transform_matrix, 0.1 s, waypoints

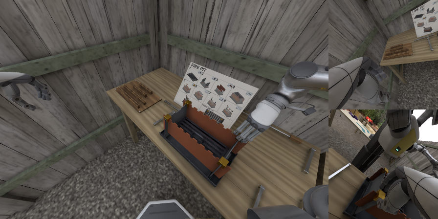R 364 -344 190, 3 21 -98, -59 79 15, 29, tips 15 30 132, 25 75 135, 7 75 135, -11 70 132. L 496 448 302, 0 0 -100, -97 26 0, 39, tips 14 -23 134, 25 -78 136, 6 -78 135, -11 -80 131. Base. Camera 133 -5 603, 69 -5 -72, -7 -100 0
right matrix: -0.808 -0.588 0.033 0.364 -0.569 0.794 0.214 -0.344 -0.152 0.154 -0.976 0.190; gripper: 0.029; thumb: 0.015 0.030 0.132; index: 0.025 0.075 0.135; middle: 0.007 0.075 0.135; ring: -0.011 0.070 0.132
left matrix: -0.258 -0.966 0.003 0.496 -0.966 0.258 -0.004 0.448 0.003 -0.004 -1.000 0.302; gripper: 0.039; thumb: 0.014 -0.023 0.134; index: 0.025 -0.078 0.136; middle: 0.006 -0.078 0.135; ring: -0.011 -0.080 0.131
base: 0.000 0.000 0.000

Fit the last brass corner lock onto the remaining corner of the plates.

right matrix: -0.807 -0.590 0.024 0.364 -0.572 0.791 0.215 -0.344 -0.146 0.160 -0.976 0.189; gripper: 0.047; thumb: 0.013 0.016 0.133; index: 0.024 0.080 0.135; middle: 0.007 0.080 0.135; ring: -0.011 0.080 0.132
left matrix: -0.257 -0.966 0.003 0.496 -0.966 0.257 -0.004 0.447 0.003 -0.004 -1.000 0.302; index: 0.024 -0.079 0.135
